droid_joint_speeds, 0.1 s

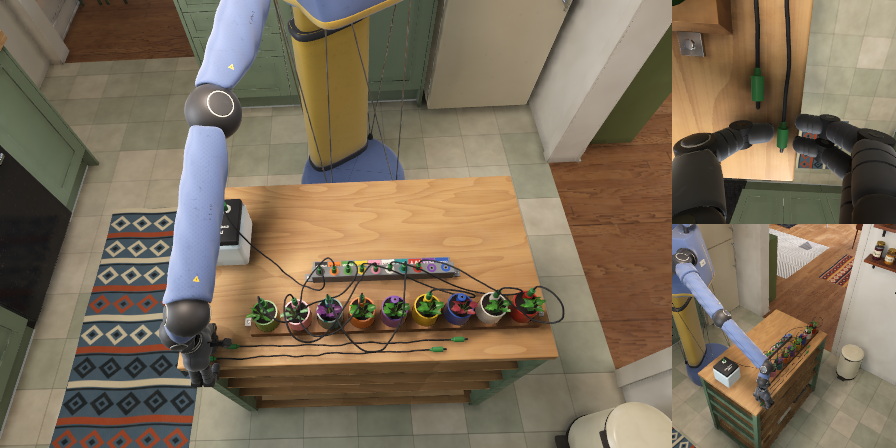R joints 73 47 -115 19 -64 29 102, 763 -915 885, -1 0 -100, 86 -51 -1, 23, tips 0 -23 159, 15 22 160, -15 22 160. Torso joints 911. Base. Camera 1198 -736 2071, -45 23 -87, 52 85 -4

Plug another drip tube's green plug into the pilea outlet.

[-0.01, 0.00, -0.06, 0.02, 0.06, 0.04, 0.06, 0.85, 0.000, 0.000, 0.000, 0.000, 0.000, 0.000, 0.000, 0.000, 0.000, 0.009, 0.000, 0.000, 0.00]
